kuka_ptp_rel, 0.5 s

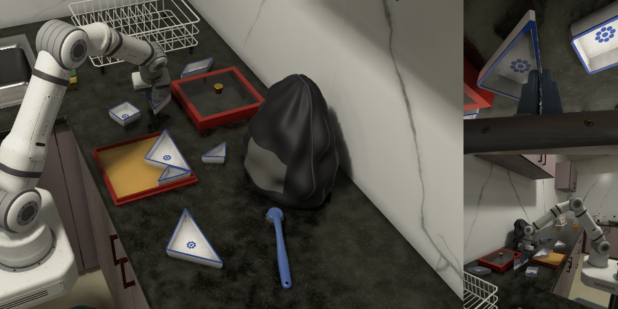R joints -31 32 95 30 41 -71, 554 387 65, 5 42 -91, -99 14 1, 3. Torso joints 434. Base. Camera 74 -1092 1166, 36 66 -66, 89 -45 3

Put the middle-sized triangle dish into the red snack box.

PTP_REL {A1 -0.49, A2 -14.50, A3 15.54, A4 -15.37, A5 -10.67, A6 41.17}
GRIP(0.0)
